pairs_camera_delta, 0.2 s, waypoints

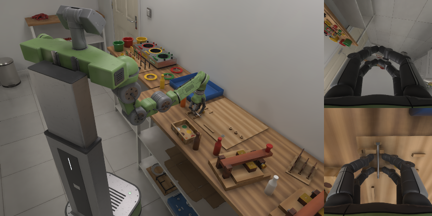R 232 25 1543, -4 80 59, 84 -29 46, 17, tips 18 -16 147, 18 17 146, -18 16 147, -18 -16 147. L -710 -361 1621, -6 15 99, -86 49 -12, 0, tips 18 8 145, 18 -5 146, -18 -6 146, -18 7 146. Base. Camera 961, 4 -80 -59

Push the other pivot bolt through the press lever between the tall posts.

R: position x=+1 y=+3 z=+2 rotation rx=+0.1 ry=+0.0 rz=+0.0 grip=+1 thumb thumb_x=+0 thumb_y=+0 thumb_z=+1 index index_x=+0 index_y=-1 index_z=+1 middle middle_x=+0 middle_y=+0 middle_z=+0 ring ring_x=+0 ring_y=+0 ring_z=+0 | L: position x=+0 y=+0 z=+0 rotation rx=+0.0 ry=+0.0 rz=+0.1 thumb thumb_x=+0 thumb_y=-3 thumb_z=-1 index index_x=+0 index_y=+4 index_z=-2 middle middle_x=+0 middle_y=+4 middle_z=-2 ring ring_x=+0 ring_y=-4 ring_z=-1 | base forward=+0 left=+0 turn_left=+0.0
